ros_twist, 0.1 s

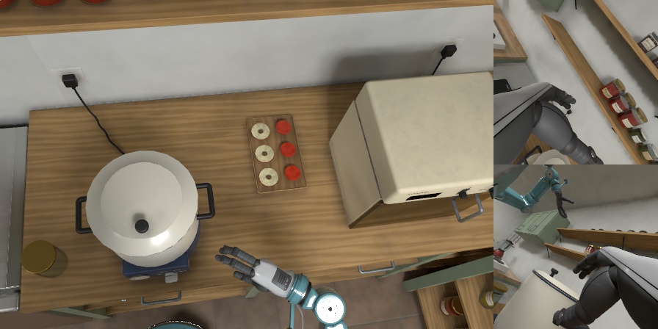R 282 -233 293, 43 73 -53, 38 38 84, 73, tips 15 3 124, 21 91 125, 4 90 125. L 378 178 706, 69 -69 -20, -58 -70 42, 96, tips 15 12 123, 21 -106 124, 4 -106 125. Camera 141 -176 1240, 37 -12 -92, -14 -99 8

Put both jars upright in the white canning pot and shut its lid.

finished: true
